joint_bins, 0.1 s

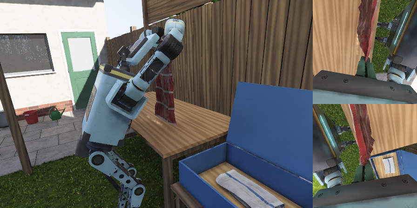R joints 166 26 -96 82 144 -116 -24, 375 -137 719, -17 0 -98, 98 -1 -17, 4. L joints 165 25 -95 82 144 -115 -24, 374 125 718, -18 0 -98, -98 2 18, 3. Torso joints 420. Base. Camera -134 -1177 776, 34 90 -28, 93 -37 -6

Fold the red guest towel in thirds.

128 128 128 128 128 128 128 10 128 128 128 128 128 128 128 8 128 128 128 128
